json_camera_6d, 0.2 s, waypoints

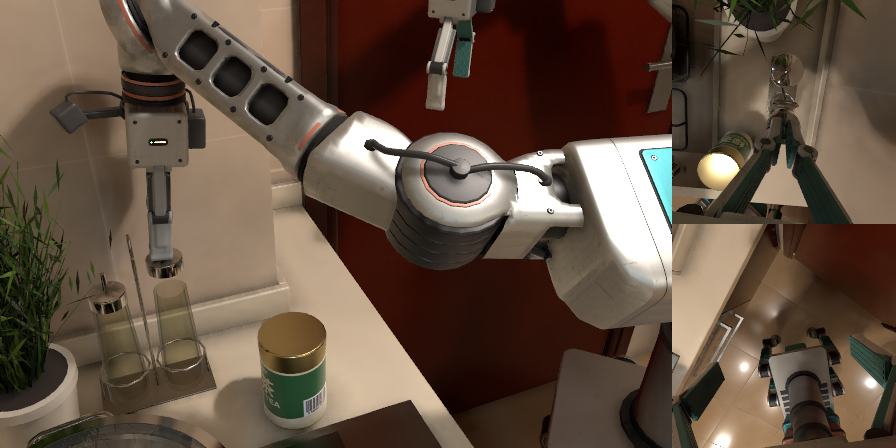R 173 -203 967, 0 85 52, 39 -48 78, 144. L -207 22 743, -10 86 50, -29 -50 82, 6. Camera 629, 0 -85 -52
{"right": {"position": [0.173, -0.203, 0.967], "rotation": [-0.919, -0.206, 0.336, 0.394, -0.482, 0.783], "gripper": 0.144}, "left": {"position": [-0.207, 0.022, 0.743], "rotation": [-0.953, 0.059, -0.298, -0.287, -0.502, 0.816], "gripper": 0.006}}

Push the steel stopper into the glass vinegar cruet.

{"right": {"position": [0.173, -0.202, 0.967], "rotation": [-0.919, -0.206, 0.336, 0.394, -0.482, 0.783], "gripper": 0.144}, "left": {"position": [-0.206, 0.044, 0.754], "rotation": [-0.953, 0.060, -0.299, -0.287, -0.502, 0.816], "gripper": 0.000}}
